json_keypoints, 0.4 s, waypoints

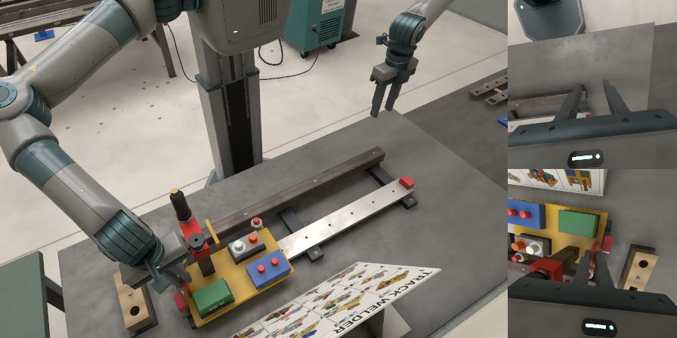R 570 -478 107, 0 19 -98, -3 -98 -19, 12. L 424 284 177, 0 0 -100, 4 100 0, 50. Base. Camera 926 -448 835, -58 30 -76, 51 86 -5
{"right": {"points": [569.9, -500.6, 224.5, 571.0, -462.5, 109.5, 569.9, -493.9, 103.6]}, "left": {"points": [424.0, 283.7, 297.2, 425.6, 318.6, 177.2, 422.9, 249.0, 177.1]}, "base": [0.0, 0.0, 0.000]}

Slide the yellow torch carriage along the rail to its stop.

{"right": {"points": [570.4, -501.7, 224.1, 571.9, -471.5, 107.6, 571.1, -491.1, 104.2]}, "left": {"points": [424.1, 283.6, 297.3, 425.6, 318.5, 177.3, 422.9, 248.8, 177.2]}, "base": [0.0, 0.1, 0.000]}
